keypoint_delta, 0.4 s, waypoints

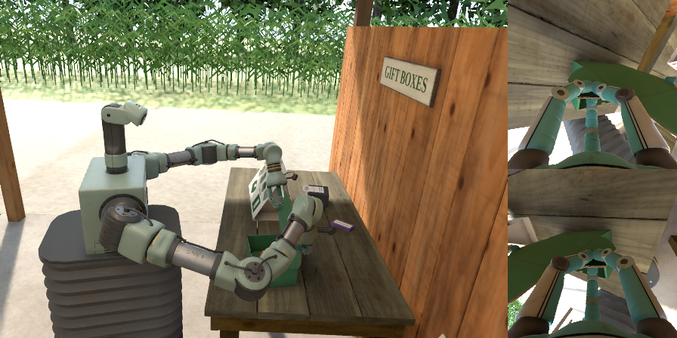R 200 709 1104, 6 87 49, -53 44 -72, 4, tips 0 -7 147, 8 4 148, -12 7 147. L 151 710 1408, 22 87 -44, 73 -44 -52, 0, tips 0 6 146, 7 -3 146, -8 -6 146. Base. Camera 904, 2 36 93, 100 -5 0

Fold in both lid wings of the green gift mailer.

R452506505535498492527491514t500516490i480489486m519489488 L456506481534495516526492496t500488493i484508489m515511490 B500500500
